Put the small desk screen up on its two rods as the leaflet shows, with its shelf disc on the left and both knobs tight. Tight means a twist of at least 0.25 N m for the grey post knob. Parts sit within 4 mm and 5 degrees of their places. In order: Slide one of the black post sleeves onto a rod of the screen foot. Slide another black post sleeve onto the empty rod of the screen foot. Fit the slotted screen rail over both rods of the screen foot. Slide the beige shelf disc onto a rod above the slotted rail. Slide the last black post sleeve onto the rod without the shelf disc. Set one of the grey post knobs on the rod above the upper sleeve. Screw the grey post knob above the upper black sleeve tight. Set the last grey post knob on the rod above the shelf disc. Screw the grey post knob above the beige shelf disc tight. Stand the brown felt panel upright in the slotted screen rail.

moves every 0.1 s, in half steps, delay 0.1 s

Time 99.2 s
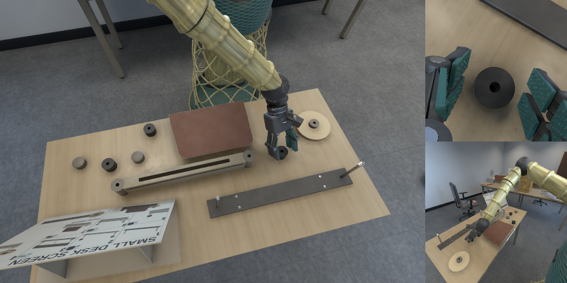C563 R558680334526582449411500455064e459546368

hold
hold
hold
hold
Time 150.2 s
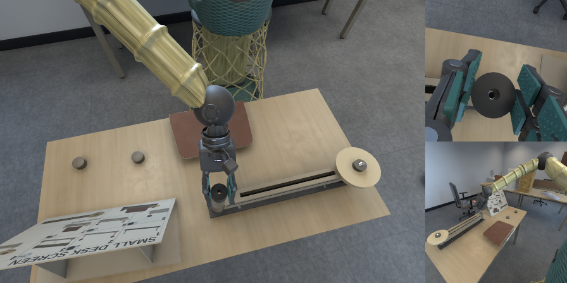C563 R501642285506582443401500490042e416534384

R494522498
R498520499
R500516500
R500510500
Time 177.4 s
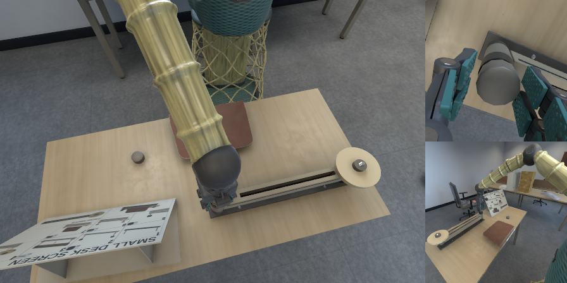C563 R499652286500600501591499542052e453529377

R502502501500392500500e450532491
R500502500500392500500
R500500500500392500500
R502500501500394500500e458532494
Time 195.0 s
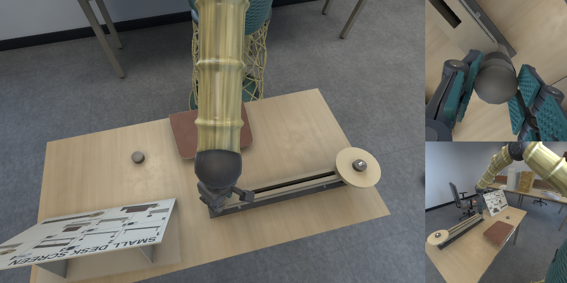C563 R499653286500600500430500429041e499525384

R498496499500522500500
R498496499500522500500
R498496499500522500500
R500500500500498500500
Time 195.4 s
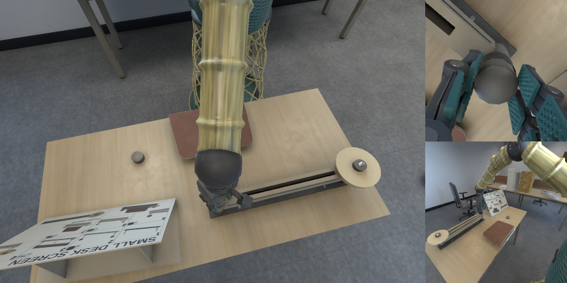C563 R499653286500600500420500440041e502526385

hold
hold
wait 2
R500500500500504500500
R500500500500512500500
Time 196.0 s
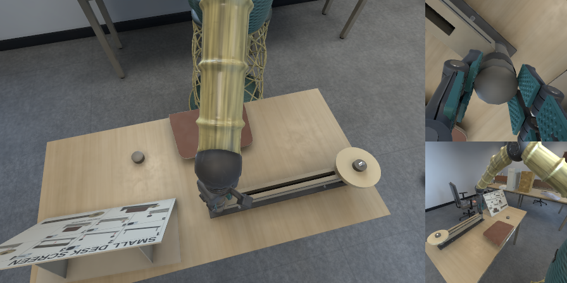C563 R499653286500600500421501438041e502526385

R500498500500512500500
hold
hold
R500498500500504500519
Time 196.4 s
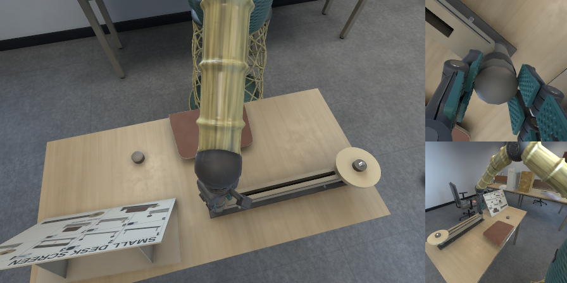C563 R499653286500600500419501441041e503526385

hold
hold
hold
R500490503500500500500
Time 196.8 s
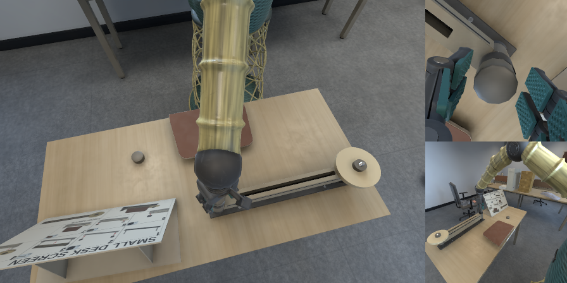C563 R499653286500600500418501443060e503526385

R500470503500496500500
R498450503500492500500
R494436505500492500500
R479448512500488500503
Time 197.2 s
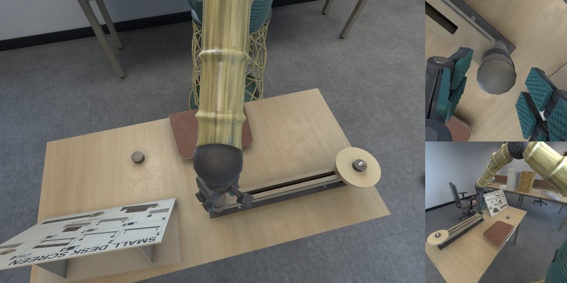C563 R499647286500600500420501440060e502523387

R458478527500478500500
R437508539502466501500
R422526547502456501500
R417536553502448501500
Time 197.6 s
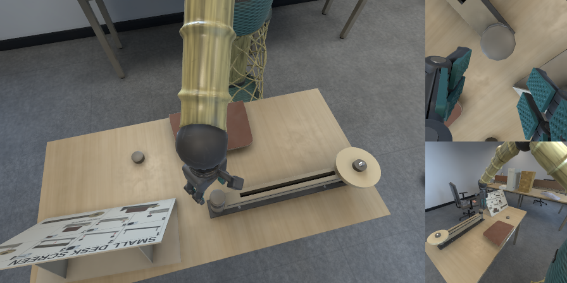C563 R491641291500600500431500428063e496515390

R414540554502442501500e406474501
R412538553502438501500
R412536553503436500500
R411528554502436501500
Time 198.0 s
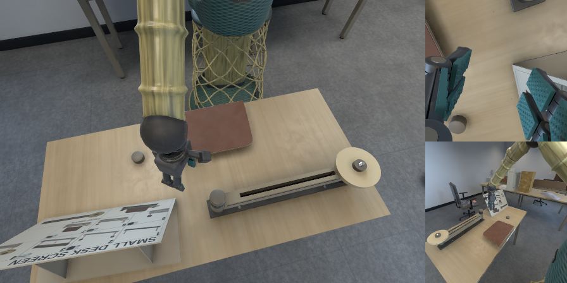C563 R472650303500600501468501405063e476509391

R410522556500434500500
R410518559500434500500
R409514557500438500500
R412514557502442501500
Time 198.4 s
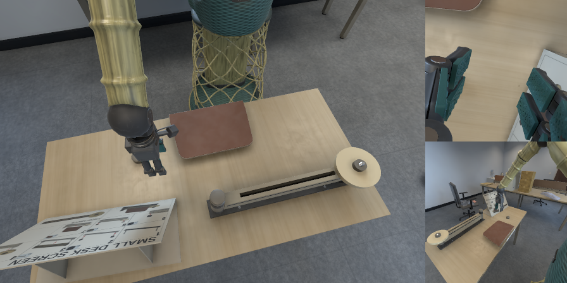C563 R452655315500600501518501402063e453506394

R417518556502448501500e401498527
R430524548500456500500
R446530537500468500500
R465534524502478501500
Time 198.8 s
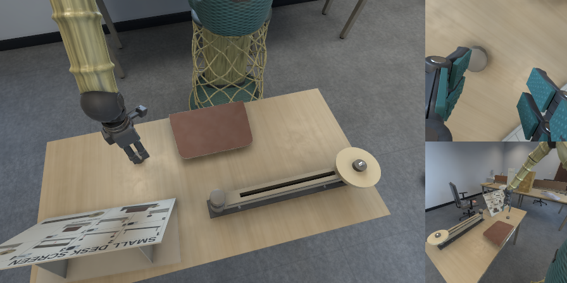C563 R434659327501600500555500416063e431505400

R481534513502482501500
R491526509500488500500
R498512503
R500502500
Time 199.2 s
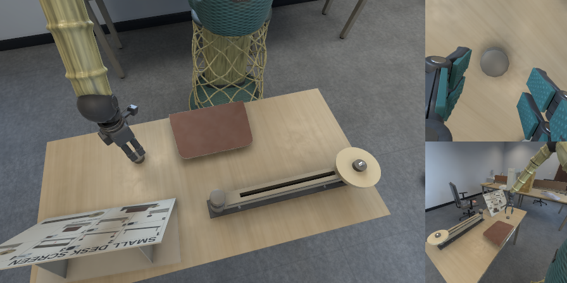C563 R428666331501600501566500425063e424509399

hold
hold
hold
R500518500500498500500
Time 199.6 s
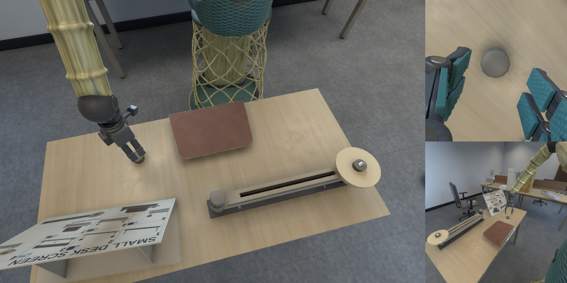C563 R428666331501600501566500425063e424509399

R500536500500494500500
R500552500500494500500
R498558499500494500500
R500554500
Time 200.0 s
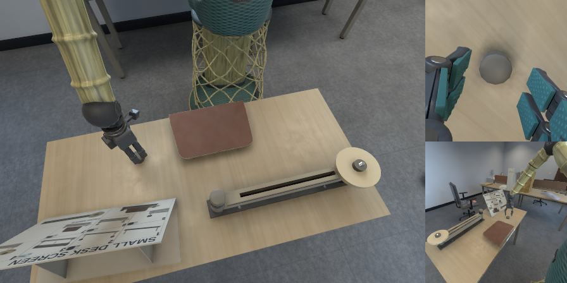C563 R428673330501600501568500427063e424513395

R500542500
R502526501499500502500
R502514501499500502468
hold
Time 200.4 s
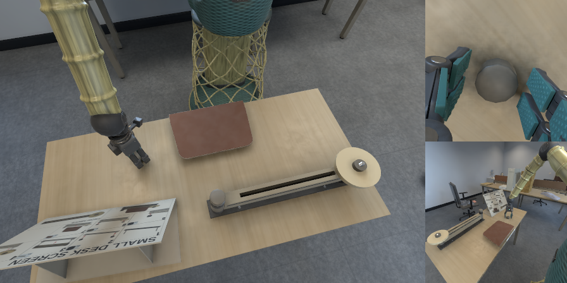C563 R428683330500600501570500428063e425520389

R500500500500502500500
hold
hold
hold
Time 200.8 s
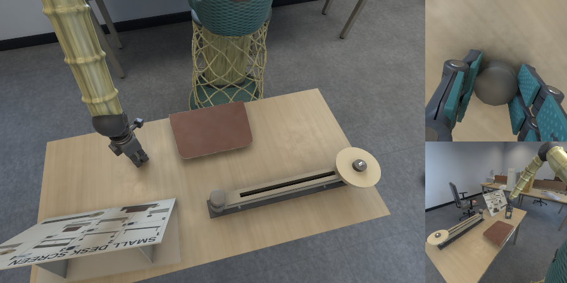C563 R428684330500600501569500428040e425520389

R502494501
R502478501e492486514
R502460501
R502452501
R500456500
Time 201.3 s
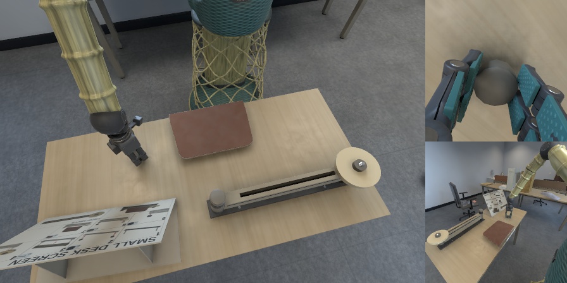C563 R428680331500600501569500428040e424517392

R501476498
R501492498
R500500500
hold
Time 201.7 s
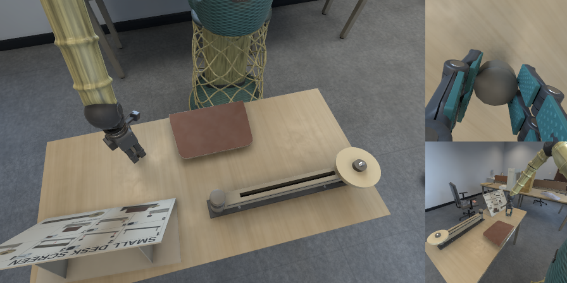C563 R428674330500600501569500428040e424514395

R504498501
R516496499500492500500
R531494495500484500500
R553490492500474500500
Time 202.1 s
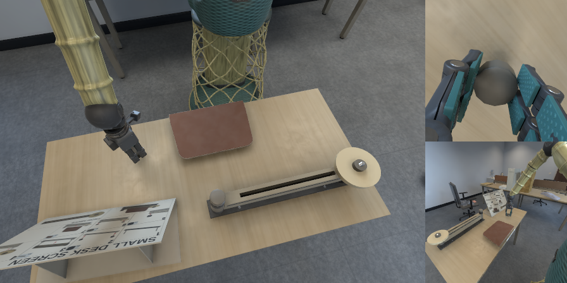C563 R429674330500600501571500429040e425514394

R574486490500464500500
R591482487500454500500
R601482487500446500500e526498492
R604482486500438500500e521502491
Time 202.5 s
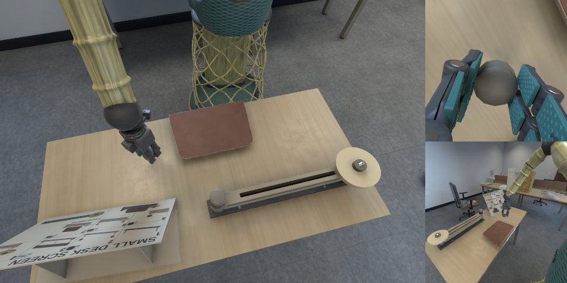C563 R444671328500600501587500450040e431512393

R604482486500434500500e517504490
R604482489500430500500
R604482489500428500500
R604482489501426498500
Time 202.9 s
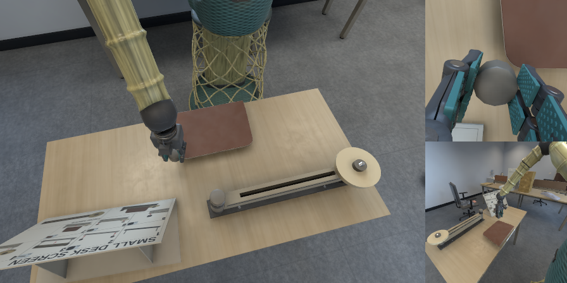C563 R467667325499600501600501498040e436513391

R603484491501422498500
R600484491501422498500e506522482
R599484493500422500500e507526480
R596484493500422500500
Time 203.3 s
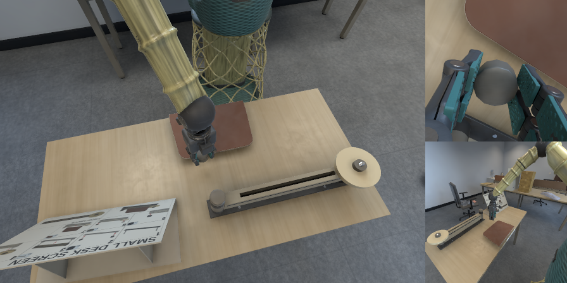C563 R490664323499600502584500554040e440517387

R596484493500422497500
R596484493501422498500
R595484495500424500500
R595482495500422500500e523532475
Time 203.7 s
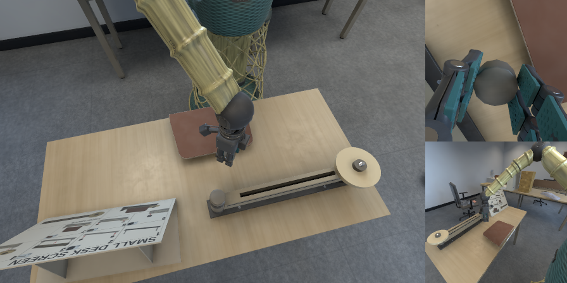C563 R511660322499600501539499592040e443523382

R594482497501422498500e522536474
R592482495501422498500e528536476
R597482496500422500500e536536477
R598478497498422499500
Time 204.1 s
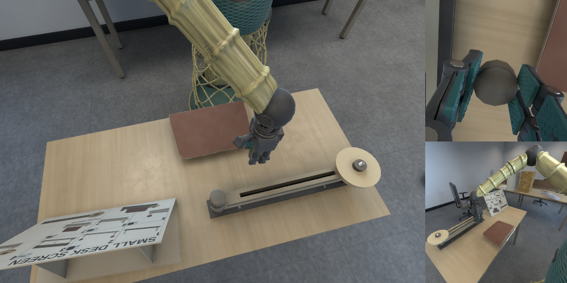C563 R531656321499600502480498598040e450530376

R598476495498422499500
R598476495501422498500
R600476496501424498500e554538480
R602474495500424500500e557538482
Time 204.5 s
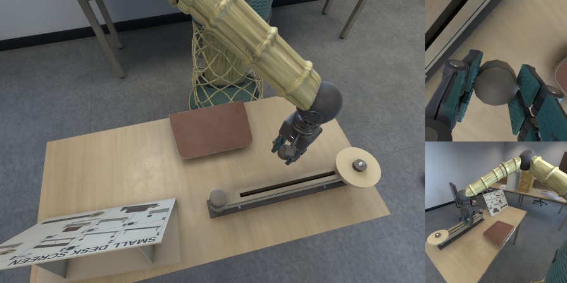C563 R553651320499600501428498570040e460537372

R602470495498426499500e565536485
R602470495498430499500e569532491
R601472494498434499500e574532494
R601474494500438500500e581534497
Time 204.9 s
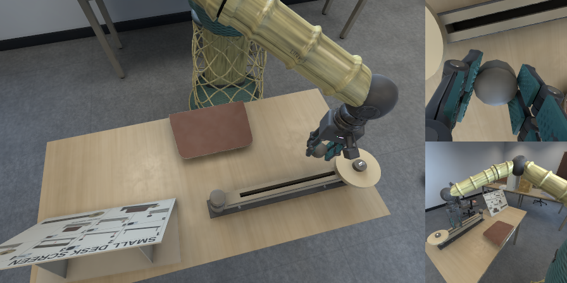C563 R576645318499600501402499521040e475545369

R600480496500442500500e583536501
R588494495498450499500e575536502
R571506495498460499500e562536503
R547514497498474499500
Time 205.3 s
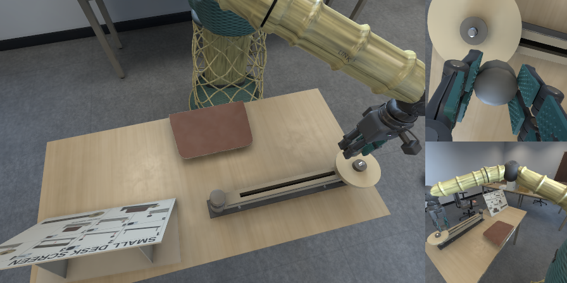C563 R597641317499600501403499477040e492553369

R528516498498484499500
R513510499500492500500
R502502501500498500500
hold
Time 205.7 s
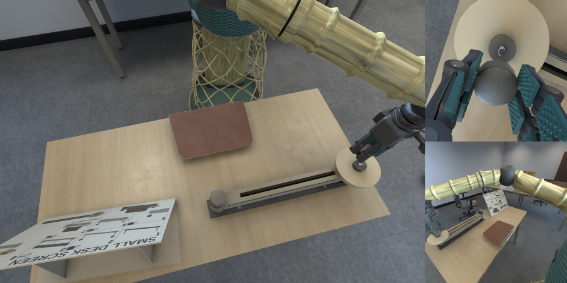C563 R604644317499600501407500463040e500558369

hold
R503504490
R507512480
R510516475
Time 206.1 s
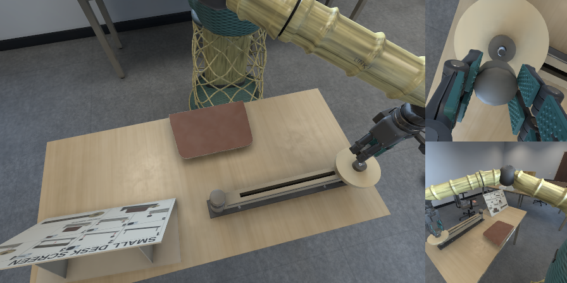C563 R604644316500600501407500463040e500559369

R510514475
R506514485
R503514492
R501512498
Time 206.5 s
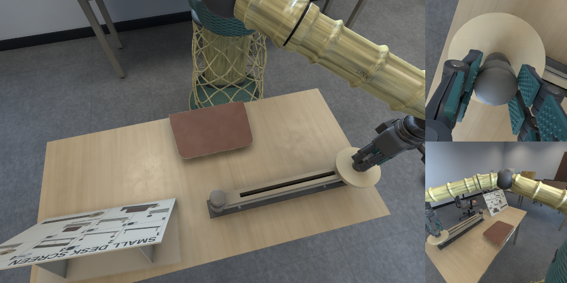C563 R606648311499600501407500463040e504564369

R500510500
R499506502
hold
hold
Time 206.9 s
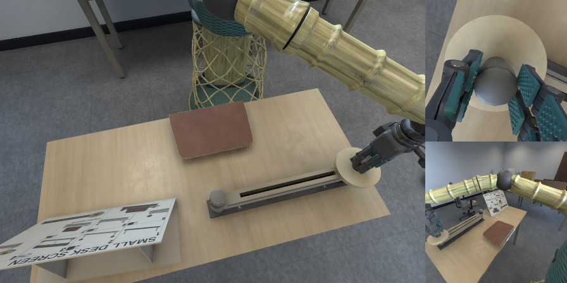C563 R606650311500600501407500463040e504565369

hold
R502502501500500500504
R500506500500506500500
R500506500500544500500e504500501
R500502500500584500500
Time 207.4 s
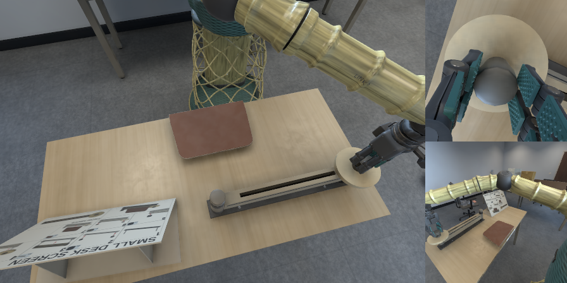C563 R606651311500600501406500465041e505565369

R500498500500602500500
R500498500500604500500e511482508
R500498500497604500500
R500498500497604500500
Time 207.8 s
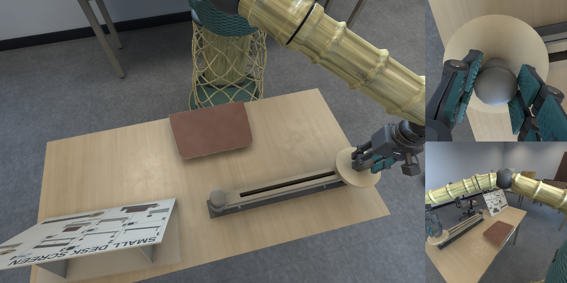C563 R606651311499600501406499534041e507562371

R502498501498606499500e515478511
R502498501498606499500
R501498498498604499500e513480512
R501498498498604499500
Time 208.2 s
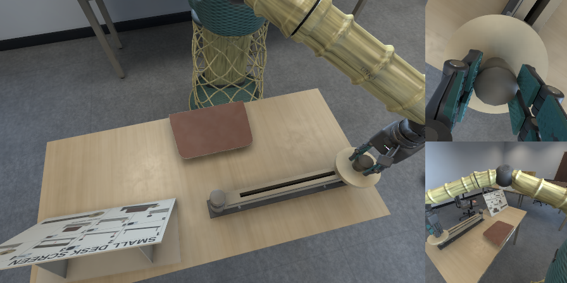C563 R606651311499600502459498591041e510557373

R501498498497606500500
R501498498497606500500e518478516
R501498498497606500500
R501496498497604500500
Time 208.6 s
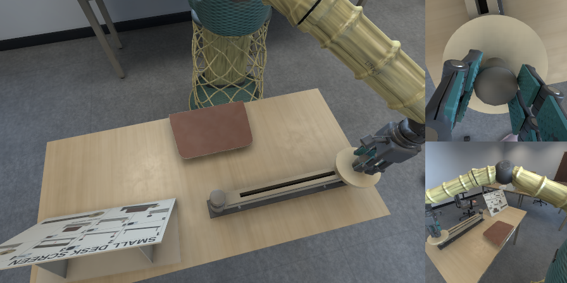C563 R606651311499600502537498593041e514553376

R502496497497604500500
R502496497497604500500
R502496497497598500500e523482519
R502496497497592500500
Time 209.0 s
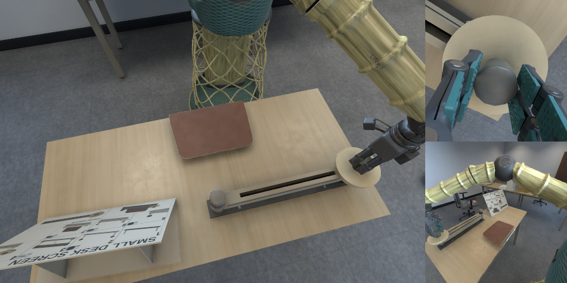C563 R606652311500600502592499539041e519548380

R500496497497588500500e508494506
R500496497497586500500e503498500
R500496497497588500500e500498500
R500496497497588500500e505496504
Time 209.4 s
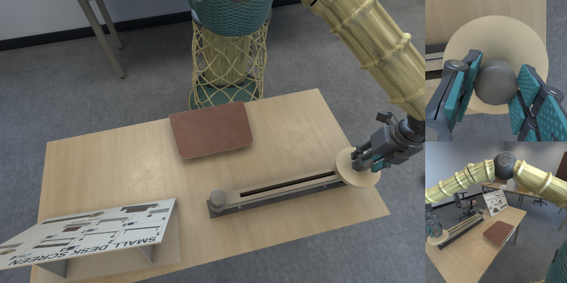C563 R606652311500600501596501472041e521547382

R500496497500588500500e502500501
R500496497498588499500e502498501
R500496497498586499500e498500499
R500496497498586499500e495502496
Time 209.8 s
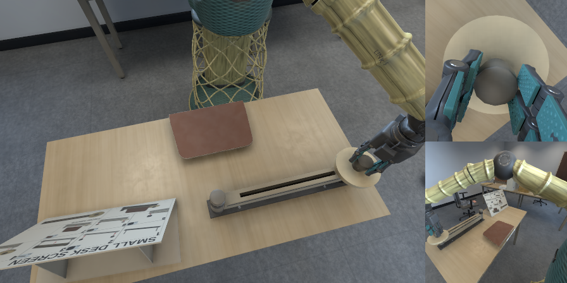C563 R606652311499600501558501418041e522546382

R500496497498588499500e498498499
R500496497498588499500e498498499
R498496499498588499500e502496501
R498496499498588499511e502494504
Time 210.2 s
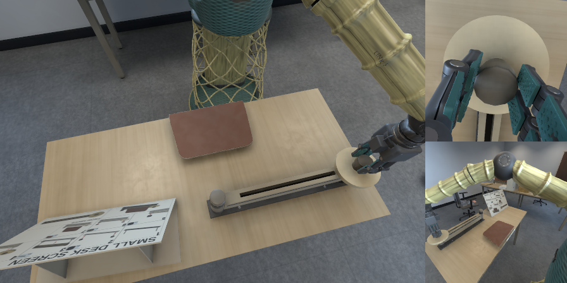C563 R607652311499600501495501400041e521547382

R498496499497564500500
R498496499497528500500
hold
R500500500500500500500
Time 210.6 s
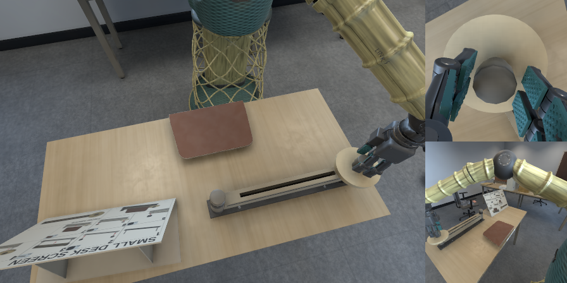C563 R606651311499600501451500413052e523546383

hold
R502500501500502500500
hold
R500500500500500500500
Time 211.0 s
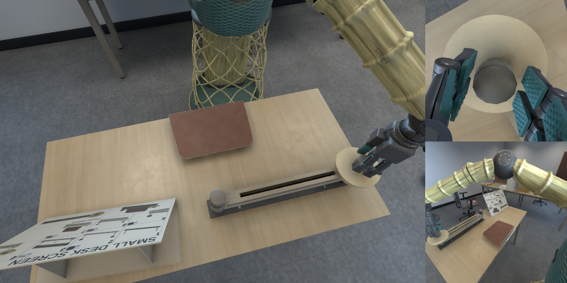C563 R606651311499600501451500413052e523546383

hold
hold
R499500502500492500500
R500500500500454500500e482510487
R500500500500414500500
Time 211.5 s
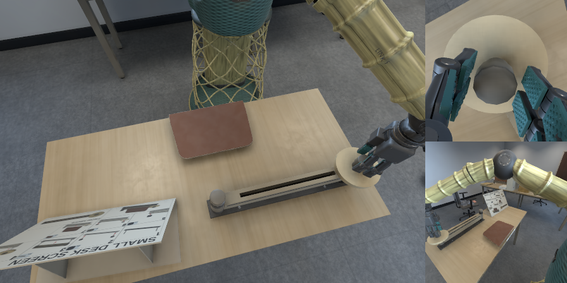C563 R606651311499600501453500412052e523546383

R498500499502396501500e472520477
R499500502502392501500
R500500500500392500500e472522477
R502500501500392500500
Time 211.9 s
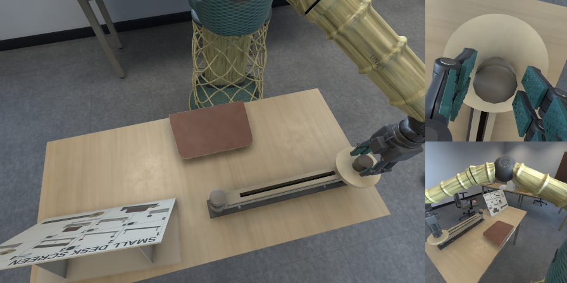C563 R606651311499600501523501403052e517550379

R500500500502392501500
R502500501502394501500e482524484
R500502503500392500500
R498500499500392500500e477524484
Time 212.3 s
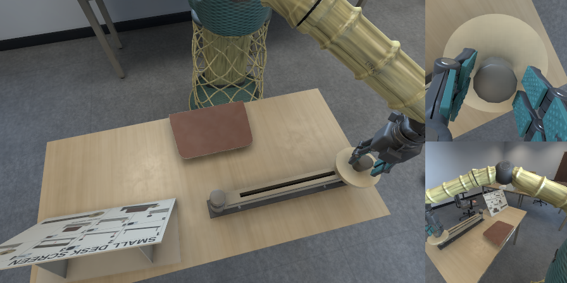C563 R607651311499600501587501451052e512555375

R500500500502392501500
R500502500502394501500e484524488
R500500500500394500500
R499500502500396500500e487522488
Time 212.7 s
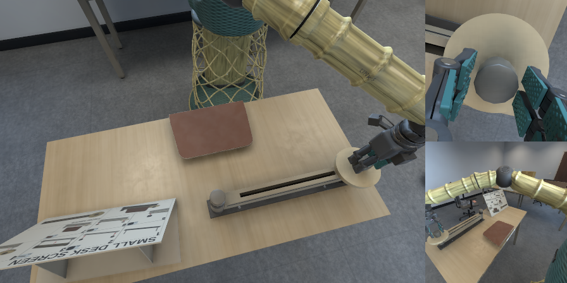C563 R607651311500600501595500530052e508560372

R500500503500398500500
R502500501500398500500e490520490
R500500500502398501500
R498500499502398501500e493522493
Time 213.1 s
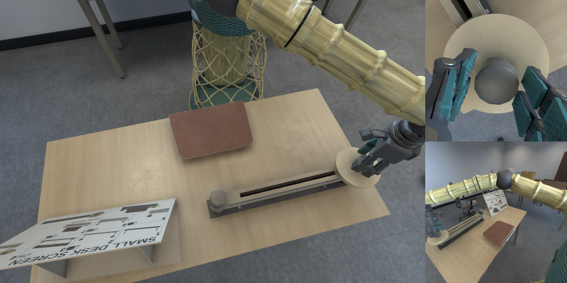C563 R607651311500600501546499589052e505564369

R500500500500396500500
R502502501500396500500e492518494
R502500501500398500500e489520495
R500500500500398500500
